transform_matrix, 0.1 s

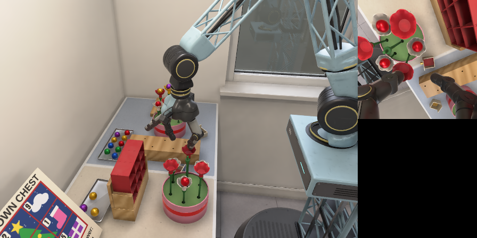R 574 118 243, -1 -4 -100, 88 -47 1, 52, tips 0 -38 176, 30 125 157, 0 37 178, -30 125 157. Base. Camera 473 820 786, 13 -83 -54, -99 -16 0
matrix: 0.469 0.883 -0.014 0.574 0.882 -0.469 -0.044 0.118 -0.046 0.008 -0.999 0.243; gripper: 0.052; thumb: 0.000 -0.038 0.176; index: 0.030 0.125 0.157; middle: 0.000 0.037 0.178; ring: -0.030 0.125 0.157
base: 0.000 0.000 0.000

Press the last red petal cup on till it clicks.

matrix: 0.475 0.880 -0.003 0.582 0.880 -0.475 -0.005 0.113 -0.006 0.000 -1.000 0.229; thumb: 0.000 -0.039 0.176; index: 0.030 0.124 0.157
